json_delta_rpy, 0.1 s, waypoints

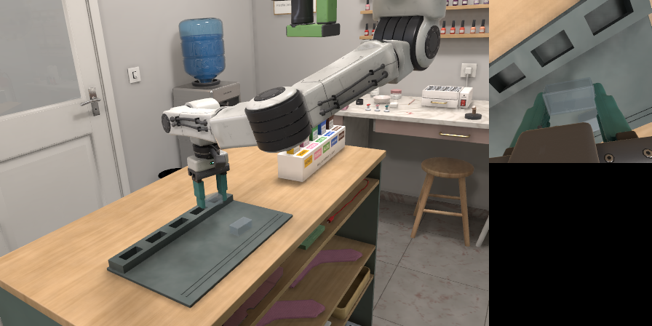R 666 305 76, 0 0 -100, -7 -100 0, 54. Base. Camera -157 830 531, 74 -58 -35, -63 -77 -6

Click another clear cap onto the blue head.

{"arm": {"position": {"x": 22.4, "y": -94.4, "z": 72.4}, "rotation": {"roll": -0.1, "pitch": 0.2, "yaw": 0.0}, "grip": 0.47}, "base": {"forward": -0.2, "left": 0.1, "turn_left": 0.0}}
